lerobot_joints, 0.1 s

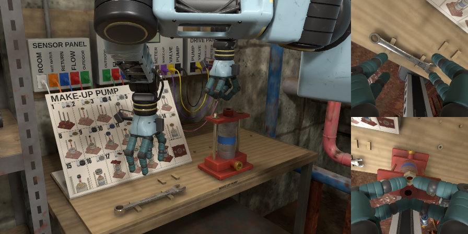R joints 85 32 -90 112 -95 89 -6, 403 -60 234, 1 0 -100, -6 -100 0, 7, tips 19 -11 109, 19 12 108, -19 6 107, -19 -6 108. L joints 99 52 -126 107 -94 60 -19, 439 238 122, 1 -1 -100, 29 -96 1, 68, tips 18 43 131, 19 -42 131, -19 -42 131, -19 42 131. Torso joints 793. Base. Camera -110 757 464, 63 -73 -28, -76 -65 0
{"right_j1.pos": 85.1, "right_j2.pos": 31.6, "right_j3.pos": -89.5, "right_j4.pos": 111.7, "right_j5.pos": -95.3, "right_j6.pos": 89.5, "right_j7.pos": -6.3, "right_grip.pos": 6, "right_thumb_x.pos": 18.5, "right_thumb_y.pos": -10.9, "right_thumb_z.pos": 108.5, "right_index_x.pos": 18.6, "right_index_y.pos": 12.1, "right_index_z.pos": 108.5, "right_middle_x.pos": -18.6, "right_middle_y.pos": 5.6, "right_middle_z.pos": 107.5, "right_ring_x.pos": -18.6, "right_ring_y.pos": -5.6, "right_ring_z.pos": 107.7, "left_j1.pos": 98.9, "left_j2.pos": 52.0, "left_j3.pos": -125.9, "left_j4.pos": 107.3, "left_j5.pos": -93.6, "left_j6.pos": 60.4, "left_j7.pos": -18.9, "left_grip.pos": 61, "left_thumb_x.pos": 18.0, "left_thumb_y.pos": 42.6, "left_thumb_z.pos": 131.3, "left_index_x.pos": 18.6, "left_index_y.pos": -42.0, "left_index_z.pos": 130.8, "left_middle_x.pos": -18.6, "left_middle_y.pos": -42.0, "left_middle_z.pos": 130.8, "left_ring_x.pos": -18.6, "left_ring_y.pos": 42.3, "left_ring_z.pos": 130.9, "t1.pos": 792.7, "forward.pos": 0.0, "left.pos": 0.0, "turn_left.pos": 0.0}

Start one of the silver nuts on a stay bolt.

{"right_j1.pos": 85.6, "right_j2.pos": 23.5, "right_j3.pos": -88.7, "right_j4.pos": 111.6, "right_j5.pos": -94.3, "right_j6.pos": 90.5, "right_j7.pos": -3.4, "right_grip.pos": 0, "right_thumb_x.pos": 18.5, "right_thumb_y.pos": -7.1, "right_thumb_z.pos": 106.1, "right_index_x.pos": 18.6, "right_index_y.pos": 5.2, "right_index_z.pos": 103.5, "right_middle_x.pos": -18.6, "right_middle_y.pos": -0.1, "right_middle_z.pos": 103.6, "right_ring_x.pos": -18.6, "right_ring_y.pos": 0.2, "right_ring_z.pos": 103.8, "left_j1.pos": 98.9, "left_j2.pos": 52.0, "left_j3.pos": -125.8, "left_j4.pos": 107.3, "left_j5.pos": -93.6, "left_j6.pos": 60.3, "left_j7.pos": -18.9, "left_grip.pos": 61, "left_thumb_x.pos": 18.1, "left_thumb_y.pos": 42.3, "left_thumb_z.pos": 130.9, "left_index_x.pos": 18.6, "left_index_y.pos": -42.4, "left_index_z.pos": 130.8, "left_middle_x.pos": -18.6, "left_middle_y.pos": -42.0, "left_middle_z.pos": 130.8, "left_ring_x.pos": -18.6, "left_ring_y.pos": 42.4, "left_ring_z.pos": 130.9, "t1.pos": 792.6, "forward.pos": -0.1, "left.pos": 0.0, "turn_left.pos": 0.0}
